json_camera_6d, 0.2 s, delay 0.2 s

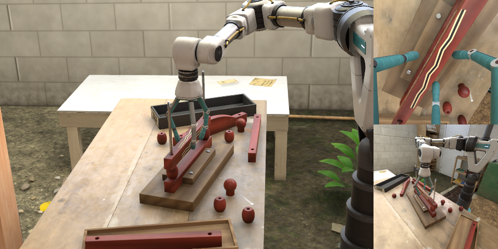R 12 50 1853, 4 92 39, 93 11 -34, 70, tips 0 -41 199, 36 20 200, -35 21 199. Base. Camera 1612, -4 -92 -39
{"arm": {"position": [0.012, 0.050, 1.853], "rotation": [0.353, -0.373, 0.858, 0.935, 0.105, -0.339], "gripper": 0.070, "thumb": [0.000, -0.041, 0.199], "index": [0.036, 0.020, 0.200], "middle": [-0.035, 0.021, 0.199]}, "base": [0.000, 0.000, 0.000]}

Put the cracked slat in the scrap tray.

{"arm": {"position": [0.013, 0.051, 1.853], "rotation": [0.353, -0.373, 0.858, 0.935, 0.107, -0.338], "gripper": 0.052, "thumb": [0.000, -0.031, 0.199], "index": [0.026, 0.015, 0.200], "middle": [-0.027, 0.016, 0.199]}, "base": [0.000, 0.000, 0.000]}
